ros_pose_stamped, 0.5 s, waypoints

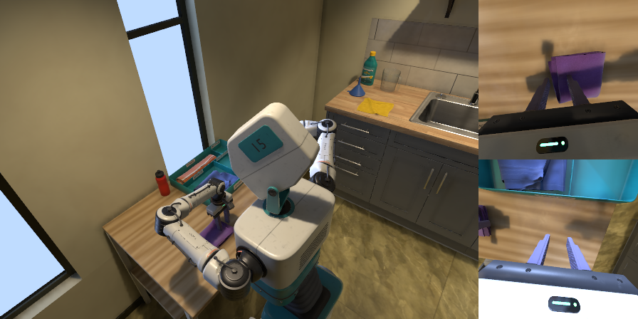R 443 -364 142, 0 6 -100, 0 -100 -6, 44. L 422 -53 31, 0 -3 -100, -5 100 -3, 45. Base. Camera -289 524 1132, 55 -56 -62, -75 -66 -7
right_pose: {position: {x: 0.4428, y: -0.3640, z: 0.1423}, orientation: {x: -1.000, y: -0.001, z: -0.002, w: 0.028}}
right_gripper: {position: 0.0442}
left_pose: {position: {x: 0.4222, y: -0.0531, z: 0.0314}, orientation: {x: -0.023, y: 1.000, z: -0.014, w: 0.000}}
left_gripper: {position: 0.0448}
base: {forward: 0.0000, left: 0.0000, turn_left: 0.000}

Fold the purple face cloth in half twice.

right_pose: {position: {x: 0.4431, y: -0.3638, z: 0.1423}, orientation: {x: -1.000, y: -0.001, z: -0.002, w: 0.026}}
left_pose: {position: {x: 0.4219, y: -0.0510, z: 0.0265}, orientation: {x: -0.024, y: 1.000, z: -0.015, w: 0.002}}
left_gripper: {position: 0.0397}
